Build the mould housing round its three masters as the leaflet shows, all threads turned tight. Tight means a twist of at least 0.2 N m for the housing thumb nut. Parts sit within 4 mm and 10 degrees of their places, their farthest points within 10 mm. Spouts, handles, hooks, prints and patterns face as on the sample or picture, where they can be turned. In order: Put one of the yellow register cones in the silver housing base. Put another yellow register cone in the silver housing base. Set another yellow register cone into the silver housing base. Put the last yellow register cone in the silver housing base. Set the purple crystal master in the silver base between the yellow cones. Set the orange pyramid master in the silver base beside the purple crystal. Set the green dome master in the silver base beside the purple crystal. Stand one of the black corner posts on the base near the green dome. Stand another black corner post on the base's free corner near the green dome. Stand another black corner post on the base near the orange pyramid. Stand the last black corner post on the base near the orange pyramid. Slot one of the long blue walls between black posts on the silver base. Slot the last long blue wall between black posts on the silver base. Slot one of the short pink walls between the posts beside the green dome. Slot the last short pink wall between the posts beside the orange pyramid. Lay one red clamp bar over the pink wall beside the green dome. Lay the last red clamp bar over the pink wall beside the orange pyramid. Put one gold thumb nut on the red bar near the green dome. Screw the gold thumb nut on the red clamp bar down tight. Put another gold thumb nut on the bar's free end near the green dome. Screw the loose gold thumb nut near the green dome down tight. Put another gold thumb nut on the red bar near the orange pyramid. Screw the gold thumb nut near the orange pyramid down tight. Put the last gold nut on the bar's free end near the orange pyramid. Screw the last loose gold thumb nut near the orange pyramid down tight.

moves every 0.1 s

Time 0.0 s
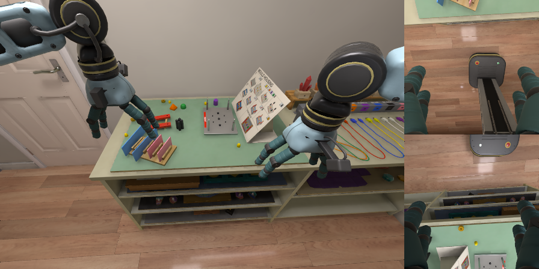C543 R551578306500600500400500500112t519434631i519566631m481566631r481434631e610513256 L454564324500600500600500500112t519566631i519434631m481434631r481566631e397523275 E500543

R500500499 L500500499t500499500i500501500m500501500r500498500
Lt500490501i500503500m500503500r500497500
Lt500478504i500516504m500516504r500484504
Lt500469504i500520505m500520505r500480505
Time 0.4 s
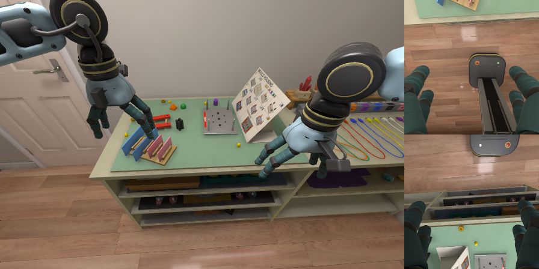C543 R551578306500600500400500500112t519434631i519566631m481566631r481434631e610513256 L454564324500600500600500500093t519551634i519442633m481442633r481558633e397523275 E500543

Lt500471500i500520504m500520504r500480504
Lt500479497i500518502m500518502r500482502
Lt500488496i500513500m500513500r500487500
Li500511499m500511499r500489499
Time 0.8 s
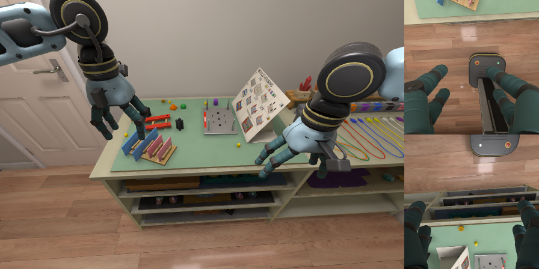C543 R551578306500600500400500500112t519434631i519566631m481566631r481434631e610513256 L454564324500600500600500500046t519524632i519462636m481462636r481537636e397523275 E500543

Lt500497499i500508499m500508499r500492499
Li500508498m500508498r500492498
Li500507498m500507498r500493498
Li500506498m500506498r500494498
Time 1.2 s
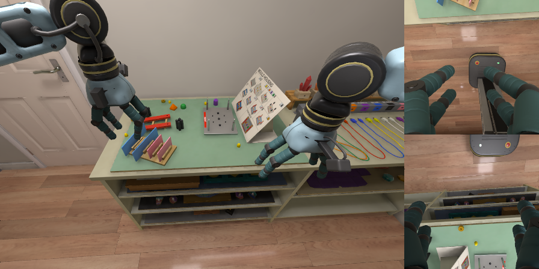C543 R551578306500600500400500500112t519434631i519566631m481566631r481434631e610513256 L454564324500600500600500500036t519522631i519470634m481470634r481529634e397523275 E500543

Li500506497m500506497r500494497
Li500505498m500505498r500495498
Li500504498m500504498
hold
L500499498
hold
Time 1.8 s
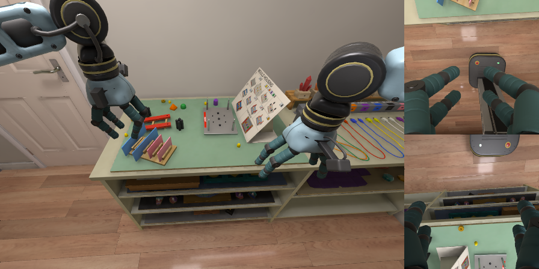C543 R551578306500600500400500500112t519434631i519566631m481566631r481434631e610513256 L454564324500600500600500500029t519522631i519477631m481477631r481523632e397523275 E500543

L500499497
L500499498
hold
hold
hold
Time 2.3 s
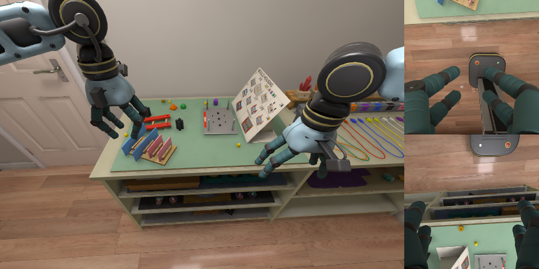C543 R551578306500600500400500500112t519434631i519566631m481566631r481434631e610513256 L454564323500600500600500500029t519522631i519478631m481478631r481523632e397523275 E500543

B503500501
B512501502
B525502504
B536503507
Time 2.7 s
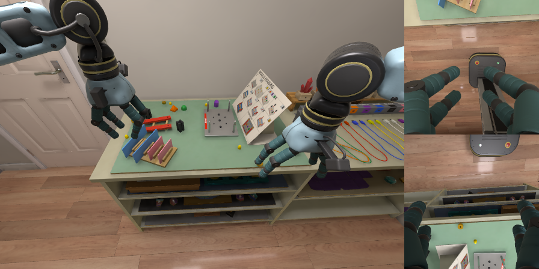C542 R551577306500600500400500500112t519434631i519566631m481566631r481434631e609513261 L454563324500600500600500500029t519522631i519478631m481478631r481523632e397523279 E500543

R499501505 B544504509
B549504509
B551504509
B548504509
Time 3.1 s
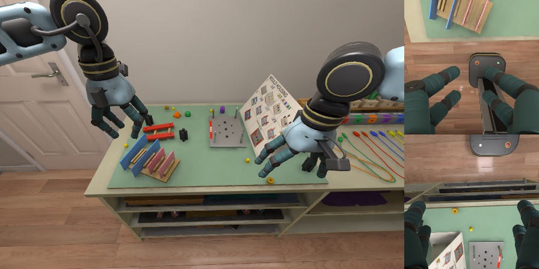C543 R551578306500600500400500500112t519434631i519566631m481566631r481434631e609513256 L454564324500600500600500500029t519522631i519478631m481478631r481523632e397523275 E500543

B543504508
B535503506
B525502505
B513501503
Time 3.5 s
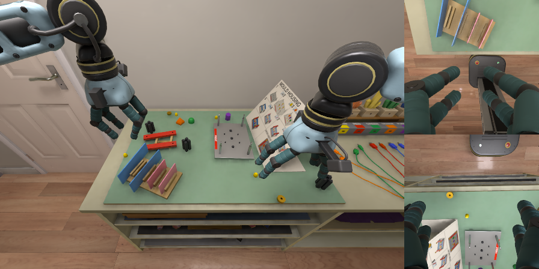C543 R551578305500600499400500500112t519434631i519566631m481566631r481434631e610513255 L454564323500600499600500500029t519522631i519478631m481478631r481523632e397523273 E500543

hold
hold
hold
hold
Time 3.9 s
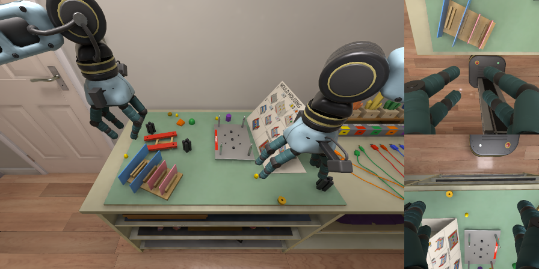C542 R551577305500600500400500500112t519434631i519566631m481566631r481434631e610513257 L454563323500600500600500500029t519522631i519478631m481478631r481523632e397523275 E500543

hold
hold
hold
hold
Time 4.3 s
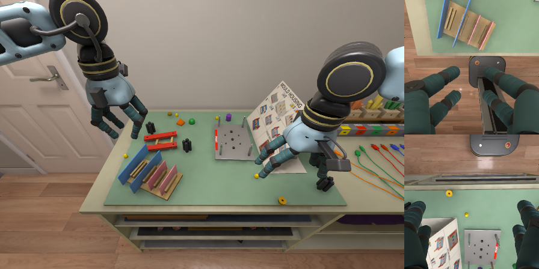C543 R551578306500600500400500500112t519434631i519566631m481566631r481434631e610513256 L454564323500600500600500500029t519522631i519478631m481478631r481523632e397523274 E500543

L492507506503499500500
L483517517506499500500
L474528527509498500500
L469534532511498500500
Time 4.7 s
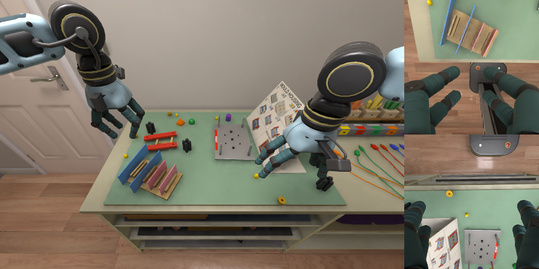C542 R551578306500600500400500500112t519434631i519566631m481566631r481434631e609513257 L451568327500600504600500501029t519522631i519478631m481478631r481523632e394526274 E500543

L466537535512497500500
L465538535513497501500
L465538535514497501500
L466539535514498501500
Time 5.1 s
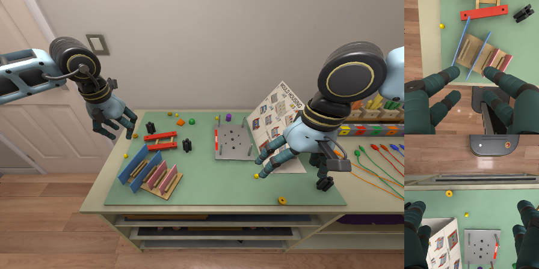C543 R551578306500600500400500500112t519434631i519566631m481566631r481434631e610513256 L438583342499598519600500505029t519522631i519478631m481478631r481523632e389534272 E500543

L467540535514497501500e491515495
L467541534513497501500e493515497
L467541534513497501500
L467542533513497501500
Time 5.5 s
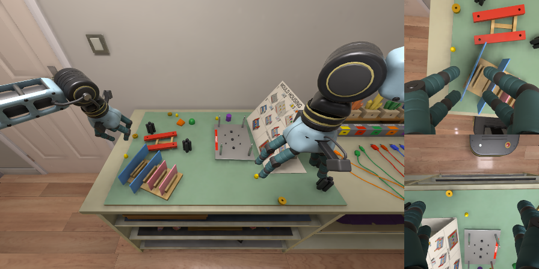C543 R551578306500600500400500500112t519434631i519566631m481566631r481434631e610513256 L426597355498594534600500508029t519522631i519478631m481478631r481523632e387540271 E500543

L468543533514498501500
L469545532514498502500
L470546531514497502500
L472548529514497502500
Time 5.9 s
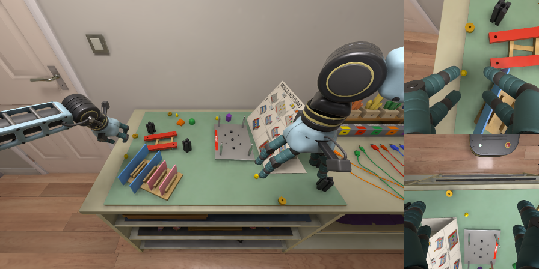C543 R551578306500600500400500500112t519434631i519566631m481566631r481434631e610513256 L415613367495588548599500511029t519522631i519478631m481478631r481523632e386546273 E500543

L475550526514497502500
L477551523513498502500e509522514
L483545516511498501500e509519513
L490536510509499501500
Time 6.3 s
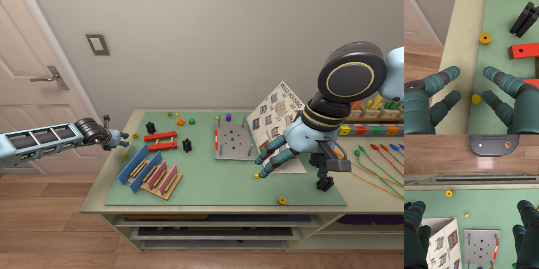C543 R551577306500600500400500500112t519434631i519566631m481566631r481434631e610513256 L406631376491580560599500514029t519522631i519478631m481478631r481523632e389554277 E500543

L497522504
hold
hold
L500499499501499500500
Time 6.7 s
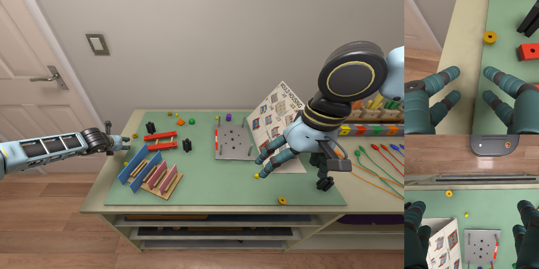C543 R551577306500600500400500500112t519434631i519566631m481566631r481434631e610513256 L405636378491577563599500515029t519522631i519478631m481478631r481523632e390556279 E500543

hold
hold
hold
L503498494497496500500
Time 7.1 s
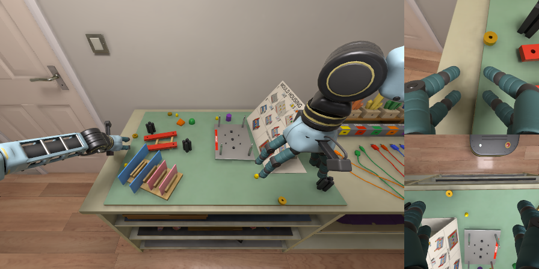C543 R551577306500600500400500500112t519434631i519566631m481566631r481434631e610513256 L405636377490577564599500516029t519522631i519478631m481478631r481523632e390557279 E500543

L505497489494490499500
L508496484490484498500
L509496481488480496500
L511497478487478495500
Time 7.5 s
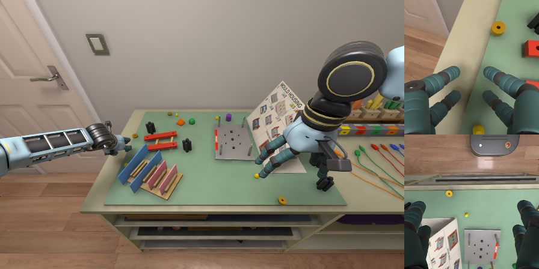C543 R551577306500600500400500500112t519434631i519566631m481566631r481434631e610513256 L407635372482584551594499535029t519522631i519478631m481478631r481523632e391555280 E500543

L511497477486476494500
L511497476486475493500
L510498476486475492500
L509498479489478493500
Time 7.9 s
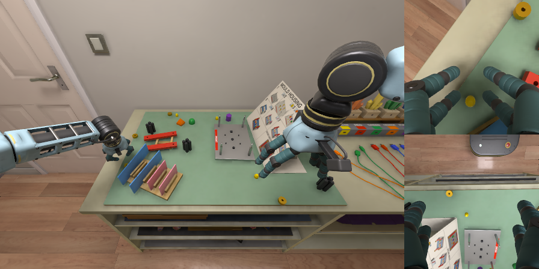C543 R551577306500600500400500500112t519434631i519566631m481566631r481434631e610513256 L411635363477592531579499561029t519522631i519478631m481478631r481523632e393554282 E500543

L507499483491483494500
L504499489495490496500
L502499494497495498500
hold
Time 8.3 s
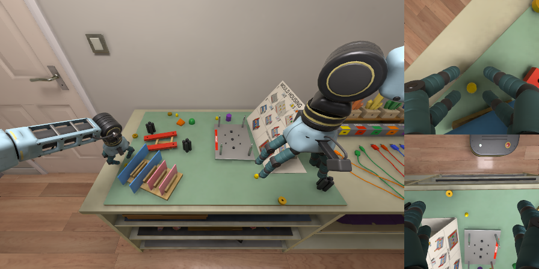C543 R551577306500600500400500500112t519434631i519566631m481566631r481434631e610513256 L412635360478595522571500570029t519522631i519478631m481478631r481523632e394554283 E500543

hold
hold
L500506499t500497499i500503499m500503499r500495498
L500512499t500492498i500511497m500511497r500487496
L500517499t500497499i500505499m500505499r500494498
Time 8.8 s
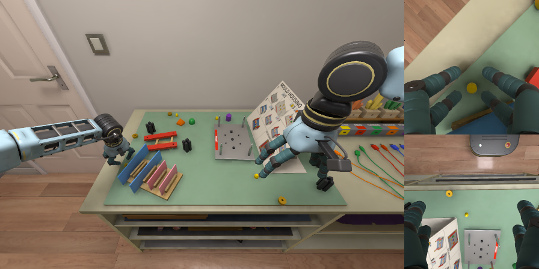C543 R551577306500600500400500500112t519434631i519566631m481566631r481434631e610513256 L412636360478595522571501570026t519521631i519479630m481479630r481521631e395555284 E500543

L501517499t500493498i500511497m500511497r500489497
L501515499t500503501i500496502m500496502r500505502
L500512499e504503503
L500508499i500493502m500493502e504500503
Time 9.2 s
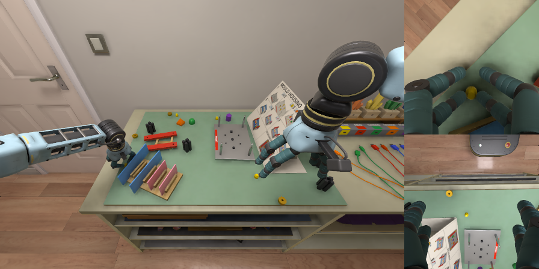C543 R551577306500600500400500500112t519434631i519566631m481566631r481434631e610513256 L412643360478595522571501570019t519518630i519483630m481483630r481516630e396557285 E500543

L500505499t500502501r500504501e502501501
Le502500501
hold
hold
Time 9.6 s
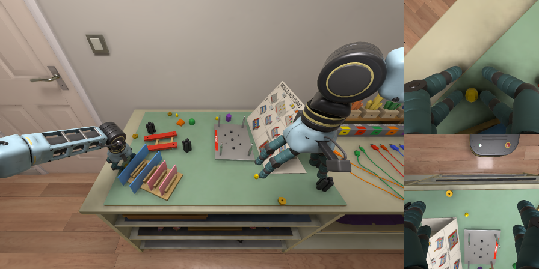C543 R551578306500600500400500500112t519434631i519566631m481566631r481434631e610513256 L412645360478595522571500570025t519520631i519480631m481480631r481520631e397557285 E500543

hold
hold
Lm500504501r500496501
hold
Lm500505500r500495500
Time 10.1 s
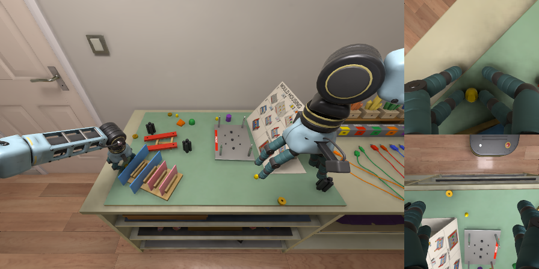C543 R551578306500600500400500500112t519434631i519566631m481566631r481434631e610513256 L412645360478595522571500570025t519520631i519480631m481483632r481517632e397558285 E500543

Lm500506499r500495499
hold
Lm500506499r500493499
Lm500506499
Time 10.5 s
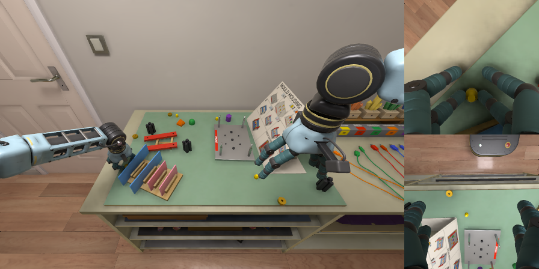C543 R551578306500600500400500500112t519434631i519566631m481566631r481434631e610513256 L412645360478595522571500570025t519520631i519480631m481485632r481515632e397558285 E500543

hold
Lm500507498r500492497
Lm500508498r500491497
Lm500509497
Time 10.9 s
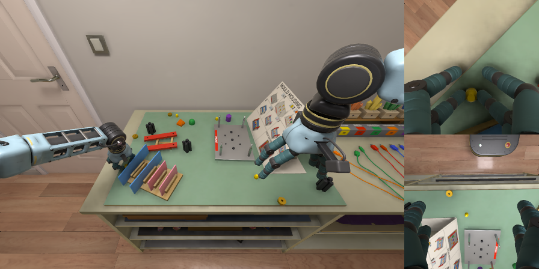C543 R551578306500600500400500500112t519434631i519566631m481566631r481434631e610513256 L412645360478595522571500570025t519520631i519480631m481485632r481515632e397558285 E500543

hold
hold
L500489499
L500476499
L501459499
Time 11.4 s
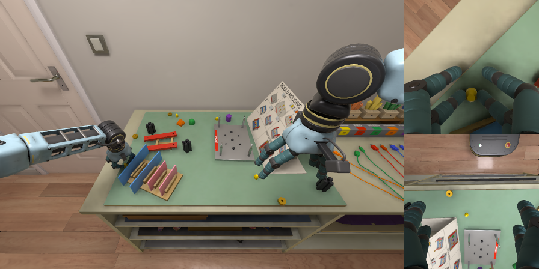C543 R551578306500600500400500500112t519434631i519566631m481566631r481434631e610513256 L412643360478595522571500570025t519520631i519480631m481485632r481515632e396556285 E500543

L500448498
L501442499
L500442499
L500450499
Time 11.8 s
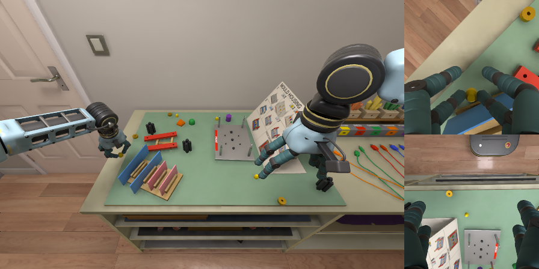C543 R551578306500600500400500500112t519434631i519566631m481566631r481434631e610513257 L413622360478595522571500570025t519520631i519480631m481485632r481515632e392549281 E500543

L500461499
L501477499
hold
L500497499
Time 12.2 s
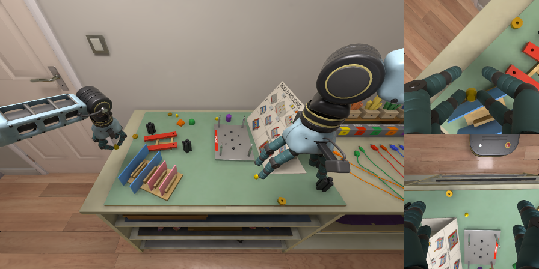C543 R551578306500600500400500500112t519434631i519566631m481566631r481434631e610513257 L413612360478595522571500570025t519520631i519480631m481485632r481515632e392546280 E500543

hold
hold
B502497495
B508490482
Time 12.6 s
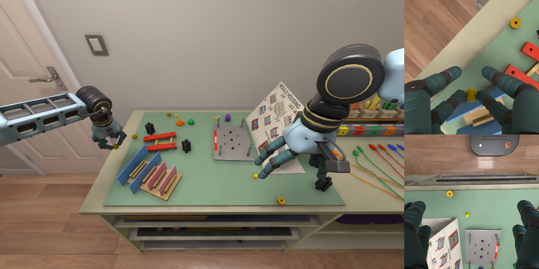C542 R552578306500600500400500500112t519434631i519566631m481566631r481434631e610513257 L413612360478595522571500570025t519520631i519480631m481485632r481515632e392546279 E500543

B515480464
B521471449
B525465441
B525465441
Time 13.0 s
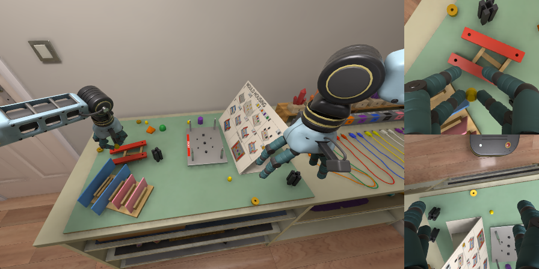C543 R552579306500600499400500500112t519434631i519566631m481566631r481434631e607514257 L413613360478595521571501570025t519520631i519480631m481485632r481515632e389546276 E500543

B522470448
B516479462
B508489480
B505495488
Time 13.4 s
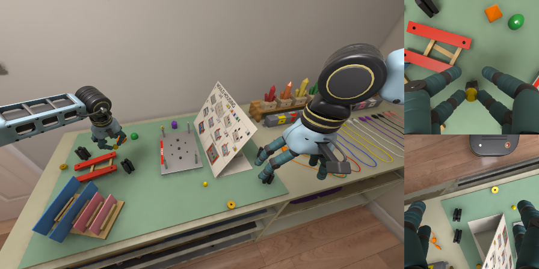C543 R551578305499600500400499500112t519434631i519566631m481566631r481434631e608513255 L412612359478595522571501570025t519520631i519480631m481485632r481515632e389546278 E500543

B511492479
B521484462
B528477447
L509500505500500501500 B532473440
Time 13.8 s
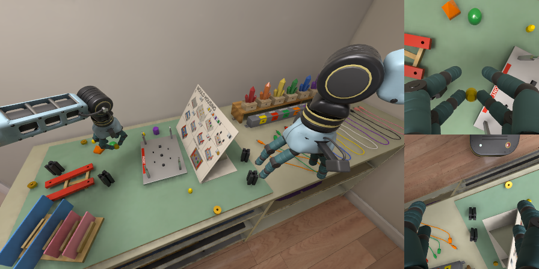C542 R552578306500600500400500500112t519434631i519566631m481566631r481434631e609514258 L413613360478595522571500570025t519520631i519480631m481485632r481515632e391546276 E500543

B532473441
B528477449
B519485464
B509493482
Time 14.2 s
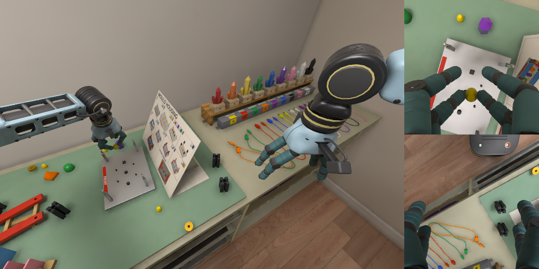C543 R551578305499600500400499500112t519434631i519566631m481566631r481434631e608513255 L412612359478595522571501570025t519520631i519480631m481485632r481515632e389546276 E500543

hold
hold
hold
hold
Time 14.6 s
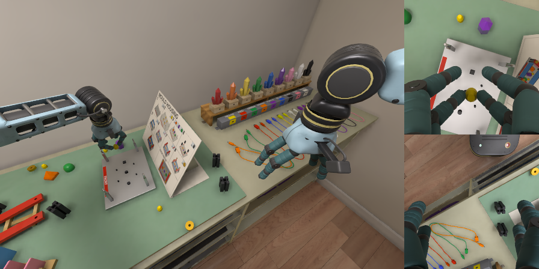C542 R552578306500600500400500500112t519434631i519566631m481566631r481434631e610513257 L413612360478595522571500570025t519520631i519480631m481485632r481515632e392546280 E500543

hold
hold
hold
hold
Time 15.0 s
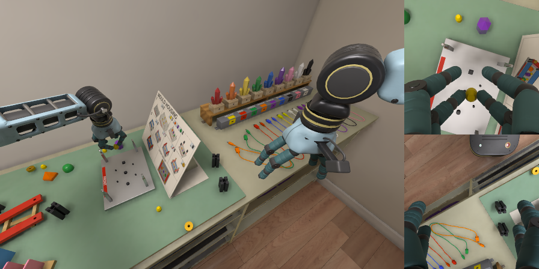C543 R551578305500600500400500500112t519434631i519566631m481566631r481434631e610513256 L412612360478595522571500570025t519520631i519480631m481485632r481515632e391546279 E500543

hold
hold
hold
L497509496500506500500
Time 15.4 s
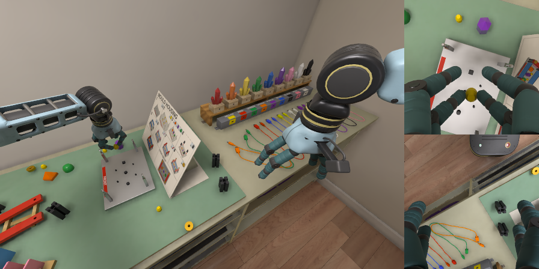C543 R551578306500600500400500500112t519434631i519566631m481566631r481434631e610513256 L412612360478595522571500570025t519520631i519480631m481485632r481515632e391546279 E500543

L494519492500513500500
L490531489500520500500
L488538488500524500500
L488542488500526500500
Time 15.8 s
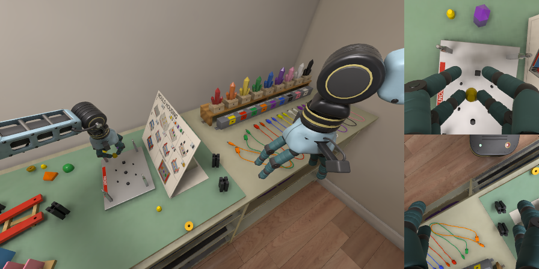C543 R551578306500600500400500500112t519434631i519566631m481566631r481434631e610513256 L409624357484595527586500551025t519520631i519480631m481485632r481515632e388550276 E500543

L489542489500526500500
L492536491500522500500
L495528494500517500500
L498516497
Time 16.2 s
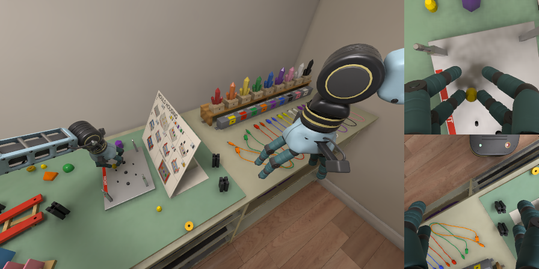C543 R551578306500600500400500500112t519434631i519566631m481566631r481434631e610513257 L407636354491595529596501527025t519520631i519480631m481485632r481515632e385555272 E500543

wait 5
L501499499
hold
hold
L501500499500501500500
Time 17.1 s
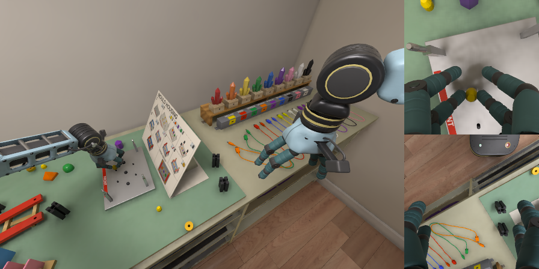C543 R551578306500600500400500500112t519434631i519566631m481566631r481434631e610513257 L407637354492595530597500526025t519520631i519480631m481485632r481515632e385556272 E500543

L501502498500501501500
L501503498500501502500
L501504498
L501505498
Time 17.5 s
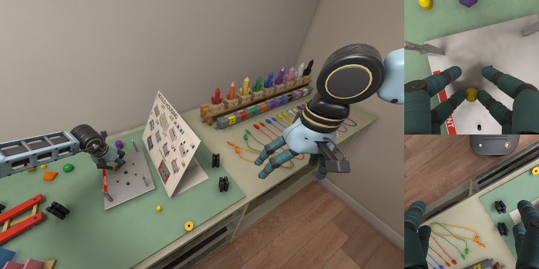C543 R551578306500600500400500500112t519434631i519566631m481566631r481434631e610513257 L407638354491595530597502525025t519520631i519480631m481485632r481515632e385556272 E500543

L501505499
L501504499
L500504499
hold
